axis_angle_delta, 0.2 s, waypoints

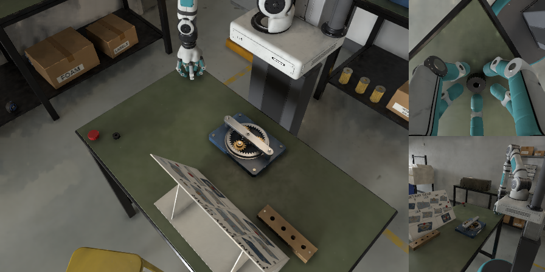R 255 -245 879, -1 0 -100, 4 100 0, 42, tips 0 -29 147, 27 -9 147, 17 23 146, -17 23 147, -27 -9 147. Base. Camera 901 598 1839, -38 -45 -81, -74 67 -3

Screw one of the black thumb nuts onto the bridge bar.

position: -0.1 0.0 -0.4; rotation: -0.76 -0.60 0.25 0.1; gripper: 2.8; thumb: 0.0 0.8 0.0; index: -0.9 0.3 0.0; middle: -0.5 -0.7 0.0; ring: 0.5 -0.7 0.0; little: 0.8 0.2 0.0
base: 0.0 0.0 0.0
